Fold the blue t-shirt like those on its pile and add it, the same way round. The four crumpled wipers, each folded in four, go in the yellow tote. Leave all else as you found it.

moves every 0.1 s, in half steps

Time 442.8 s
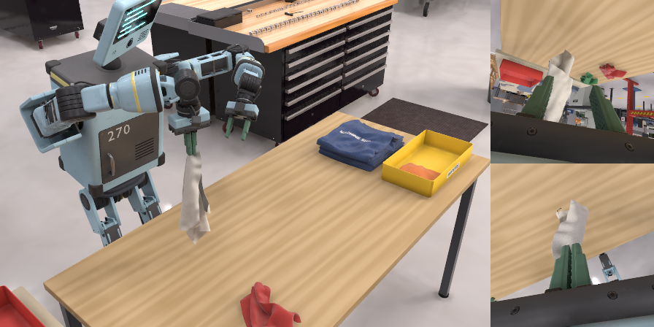C531 R456686575499600500416499445002e380642567 L485715652475567430594500466050e487678766

hold
hold
hold
hold
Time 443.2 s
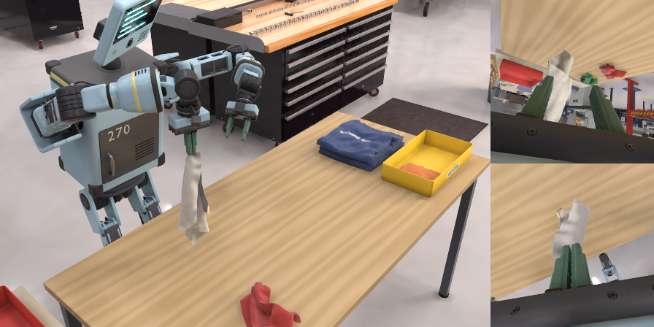C531 R456686575499600500416499445002e380642567 L485715652475567430594500466050e487678766

hold
hold
hold
hold
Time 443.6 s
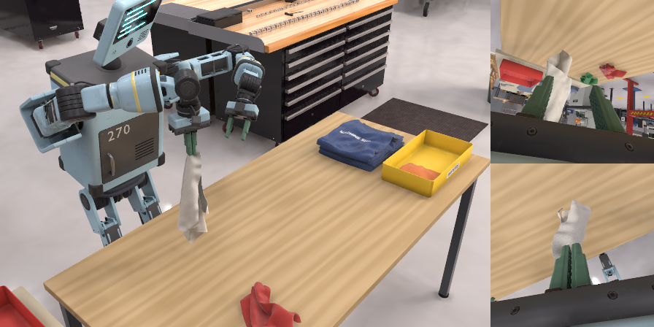C531 R456686575499600500416499445002e380642567 L485715652475567430594500466050e487678766

hold
hold
hold
hold
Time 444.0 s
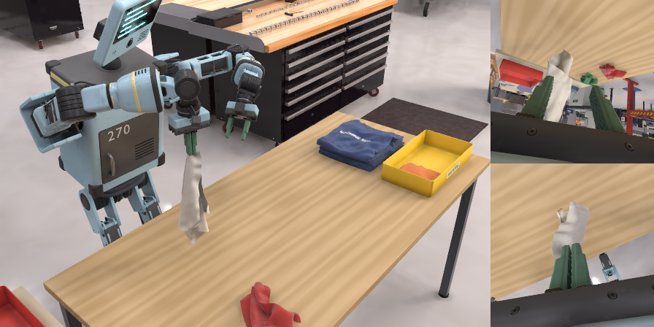C531 R456686575499600500416499445002e380642567 L485715652475567430594500466050e487678766

hold
hold
hold
hold
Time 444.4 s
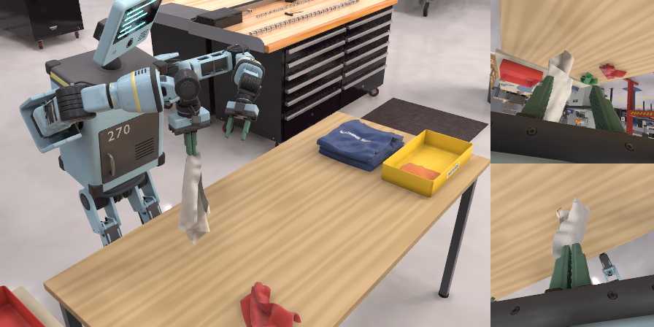C531 R456686575499600500416499445002e380642567 L485715652475567430594500466050e487678766

hold
hold
hold
hold
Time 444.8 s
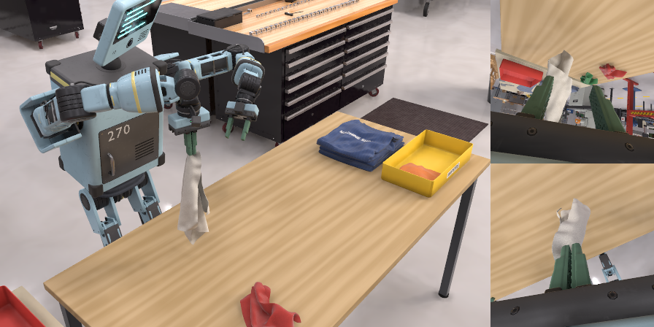C531 R456686575499600500416499445002e380642567 L485715652475567430594500466050e487678766

hold
hold
hold
hold
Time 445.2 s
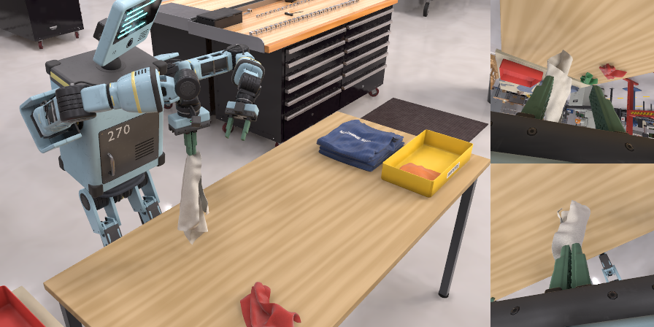C531 R456686575499600500416499445002e380642567 L485715652475567430594500466050e487678766

hold
hold
hold
hold
hold
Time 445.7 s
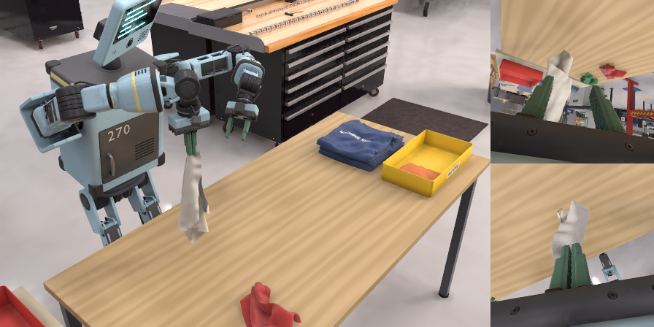C531 R456686575499600500416499445002e380642567 L485715652475567430594500466050e487678766

hold
hold
hold
hold
hold
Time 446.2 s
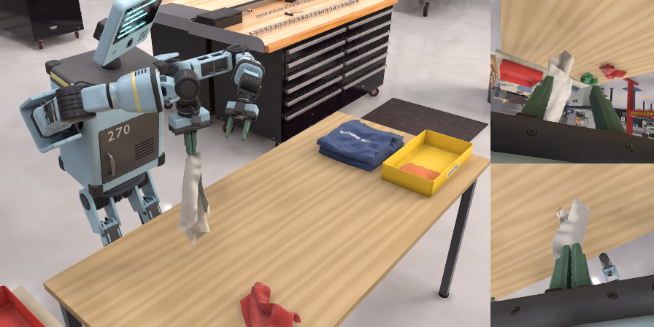C531 R456686575499600500416499445002e380642567 L485715652475567430594500466050e487678766

hold
hold
hold
hold
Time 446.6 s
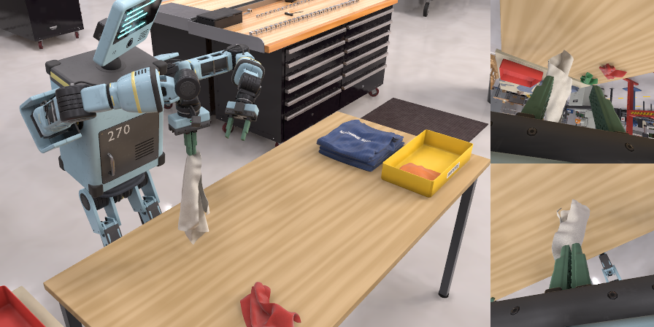C531 R456686575499600500416499445002e380642567 L485715652475567430594500466050e487678766

hold
hold
hold
hold
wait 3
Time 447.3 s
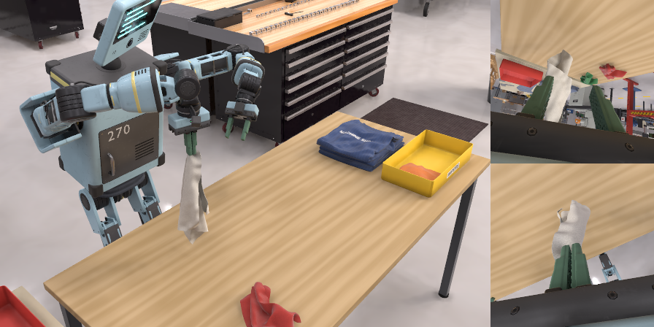C531 R456686575499600500416499445002e380642567 L485715652475567430594500466050e487678766

hold
hold
hold
hold
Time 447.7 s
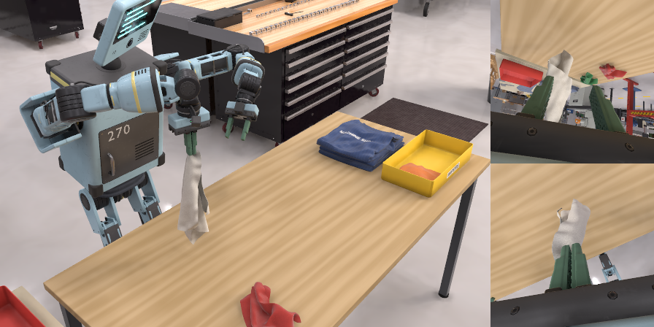C531 R456686575499600500416499445002e380642567 L485715652475567430594500466050e487678766

hold
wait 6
R500500500500492500500
R500500500501484498500
R500500500501476498500
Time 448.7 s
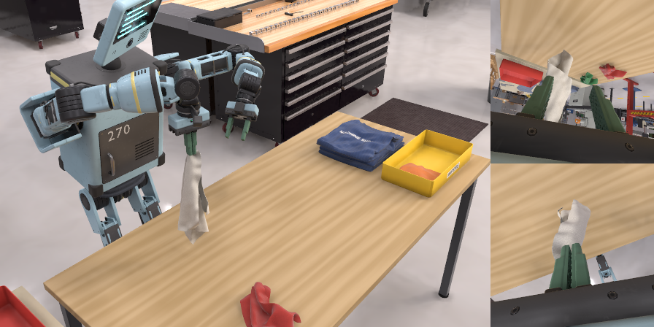C531 R456686575500600500421500439002e380642567 L485715652475567430594500466050e487678766

R500500500500470500500
R500500500500466500500
R500500500500464500500
R500498500500464500500
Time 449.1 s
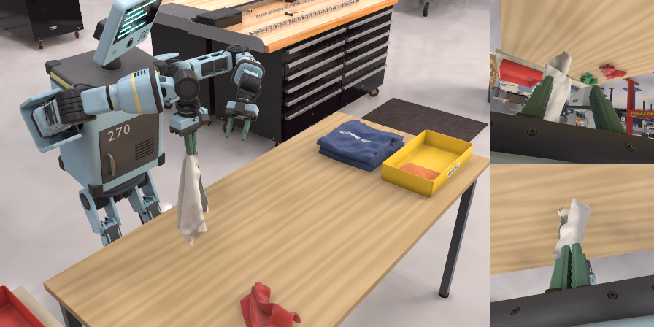C531 R456686575500600499439499421002e380643566 L485715652475567430594500466050e487678766

R500498500500466500500
R500498500500466500500e497498500
R498500499501466498500
R499498502503466500500
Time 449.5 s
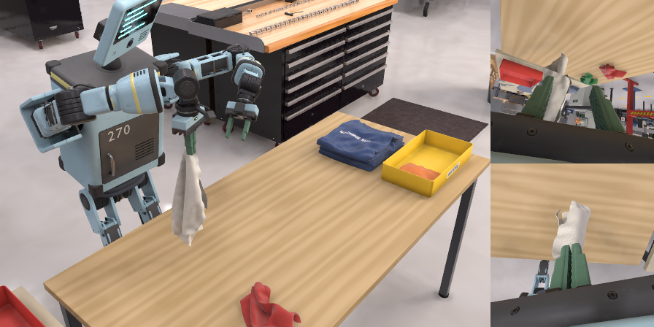C531 R455685575500600500461500408002e380643566 L485715652475567430594500466050e487678766

R500498500502466501500
R500500500500464500500
R500500500500464500500
R500498500500466500500
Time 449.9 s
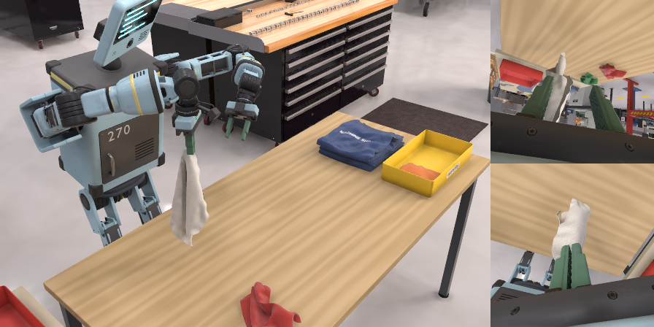C531 R455685575500600500487500401002e380645566 L485715652475567430594500466050e487678766

R500498500500466500500
R500500500500466500500
R500500500501466498500
R500500500501466498500
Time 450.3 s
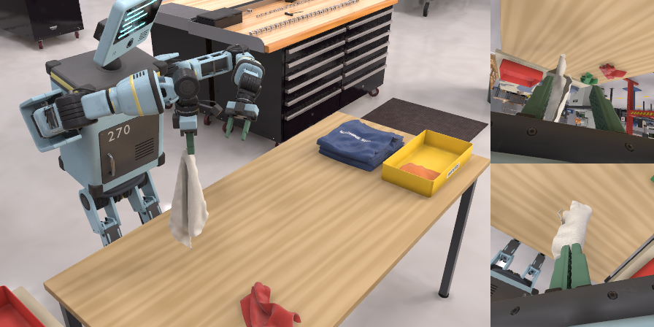C531 R455685575500600500512500401002e380646565 L485715652475567430594500466050e487678766

R498498499500464500500
R500498500500464500500
R500498500500466500500
R500500500500466500500
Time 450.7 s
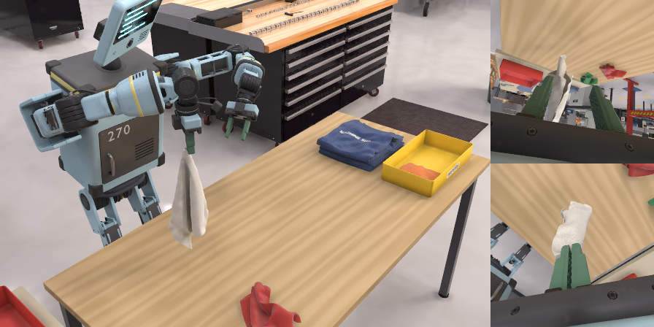C531 R455685575500600500538500407002e380647565 L485715652475567430594500466050e487678766

R500500500500466500500
R500500500500472500500
R500500500500480500500
hold
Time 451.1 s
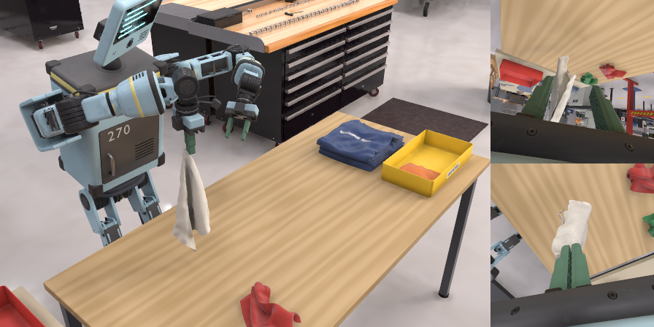C531 R455685575500600500554500416002e381648564 L485715652475567430594500466050e487678766

hold
hold
hold
hold
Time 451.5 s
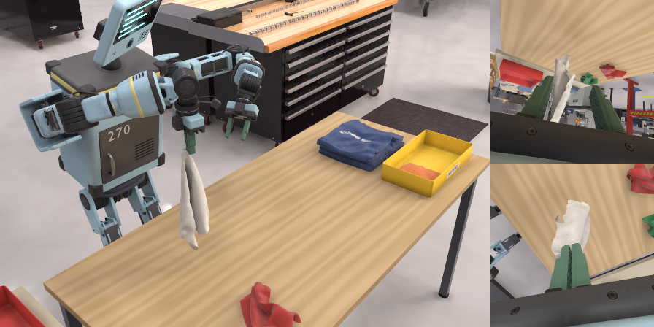C531 R455685575500600500554500416002e381648564 L485715652475567430594500466050e487678766

hold
hold
hold
hold
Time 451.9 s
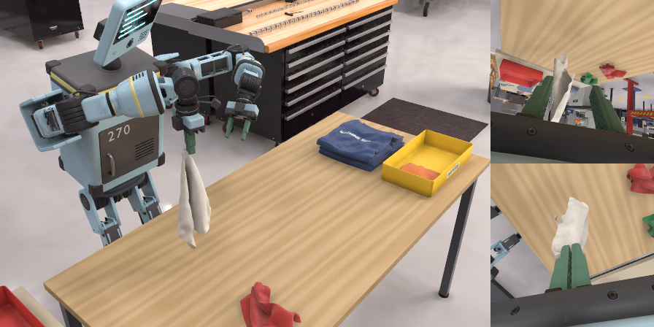C531 R455685575500600500554500416002e381648564 L485715652475567430594500466050e487678766

hold
hold
hold
hold
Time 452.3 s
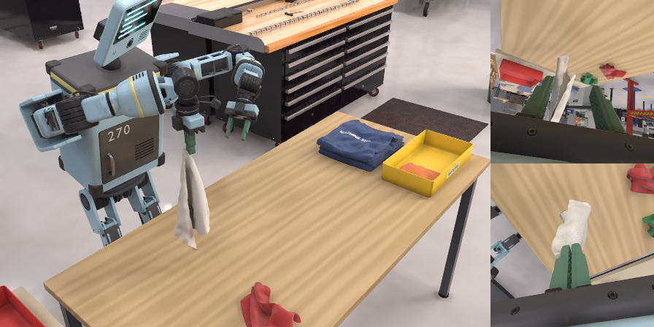C531 R455685575500600500554500416002e381648564 L485715652475567430594500466050e487678766

hold
hold
hold
hold
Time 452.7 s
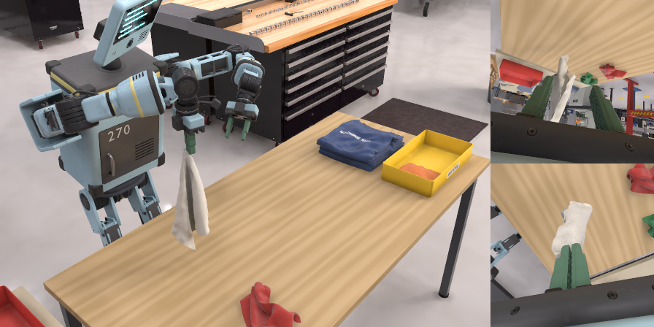C531 R455685575500600500554500416002e381648564 L485715652475567430594500466050e487678766

hold
hold
hold
hold
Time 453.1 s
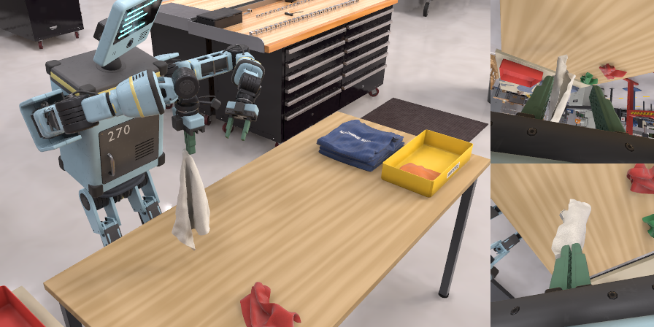C531 R455685575500600500554500416002e381648564 L485715652475567430594500466050e487678766

hold
hold
hold
hold
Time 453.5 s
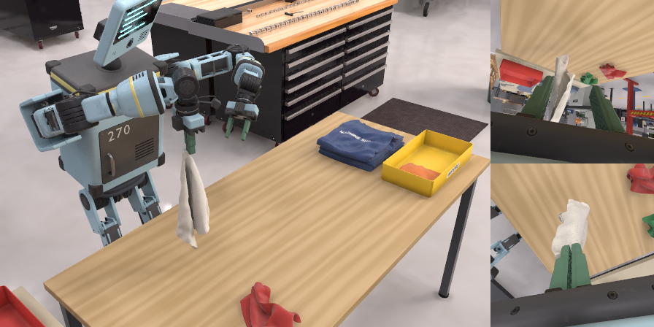C531 R455685575500600500554500416002e381648564 L485715652475567430594500466050e487678766

hold
hold
hold
hold
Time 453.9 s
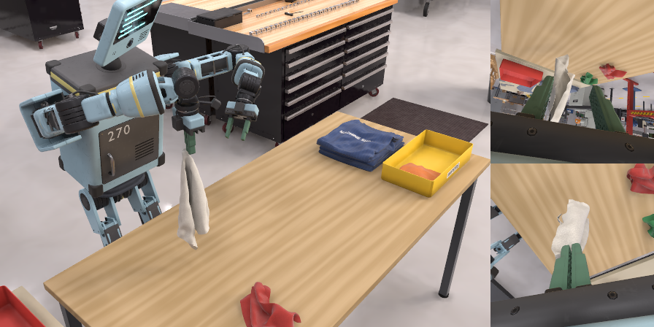C531 R455685575500600500554500416002e381648564 L485715652475567430594500466050e487678766

hold
hold
hold
hold
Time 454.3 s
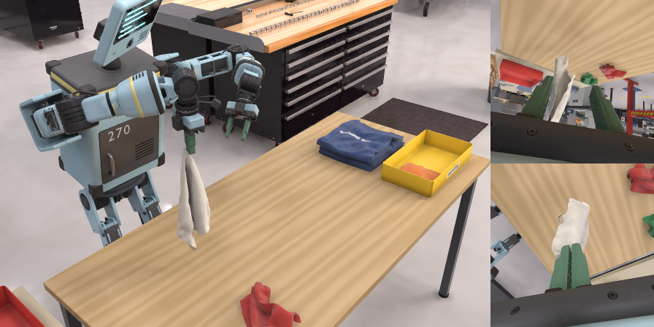C531 R455685575500600500554500416002e381648564 L485715652475567430594500466050e487678766

hold
hold
hold
hold
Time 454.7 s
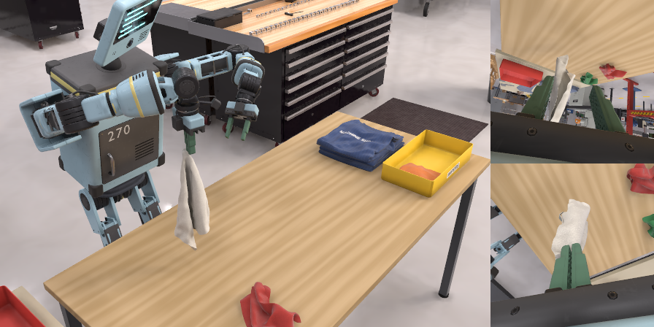C531 R455685575500600500554500416002e381648564 L485715652475567430594500466050e487678766

hold
hold
hold
hold
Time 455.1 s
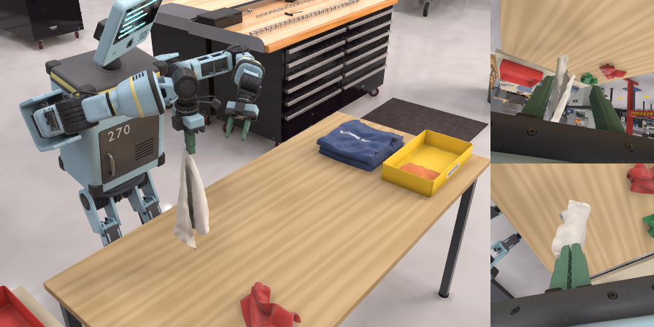C531 R455685575500600500554500416002e381648564 L485715652475567430594500466050e487678766

hold
hold
hold
L492512485494498500486
L484524470490496502500
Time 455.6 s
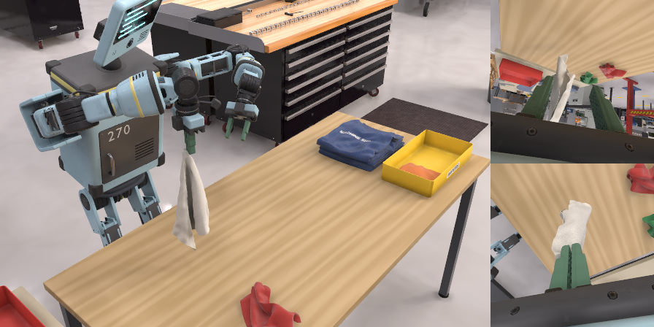C531 R455685575500600500554500416002e381648564 L484716651475566429594500467050e488678765

R500500500 L476536452483492504500
L472544438479488506500e522500469
L472542441479488506500
L477532448482490503500
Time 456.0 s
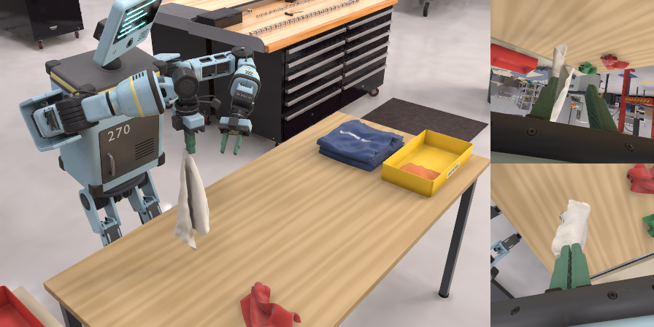C531 R455684575500600500554500416002e381647564 L479724640478556420596499473036e492679759

L479530455483490504500
L479526457483492504500
L481520462485494502500
L483518461486492504500
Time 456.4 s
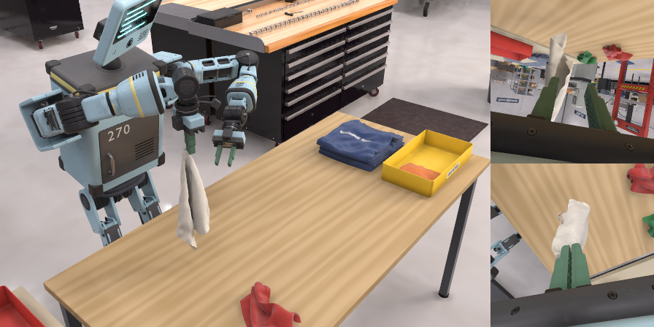C531 R455685575500600500554500416002e381648564 L474730630482545413598499479036e496683750

L485518463486492504500
L486520461485490502500
L485518457482490503500e494584473
L483518453482488503500e491586468
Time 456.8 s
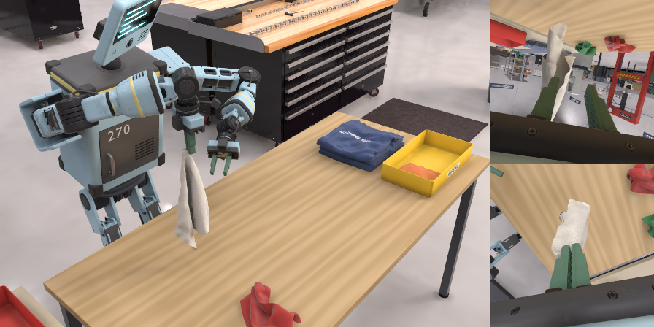C531 R455685575500600500554500416002e381648564 L471734622486536408599500485036e496700745

L484518449483486501500e481598464
L484520449483484501500e469608465
L484518449483484501500e461606463
L484518449482484500500
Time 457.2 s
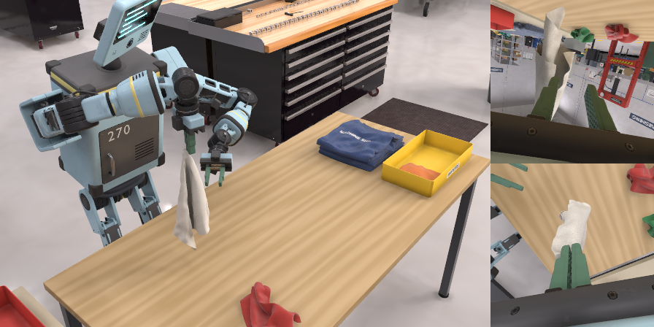C531 R455685575500600500554500416002e381648564 L467739611496524403600499495036e490721737

L484516446482484500500
L484516446482484500500
L484514446483484498500
L485512450484484500500
